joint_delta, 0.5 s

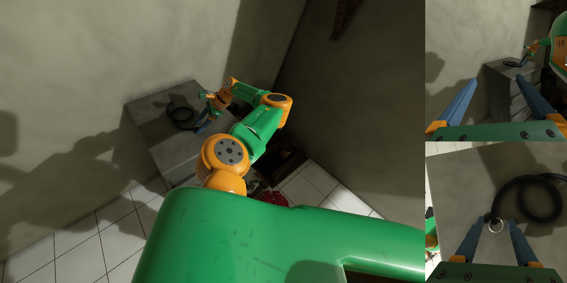R joints 104 126 -113 75 -59 66 -82, 222 -510 15, 55 21 -81, 36 -93 0, 48. L joints -13 46 27 118 133 -77 118, 316 106 209, 22 -97 -8, -98 -22 2, 80. Torso joints 820. Camera 88 -104 495, 9 -57 -82, -98 -18 1

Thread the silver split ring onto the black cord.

R500505498503501498503476 L498499499500500500500500
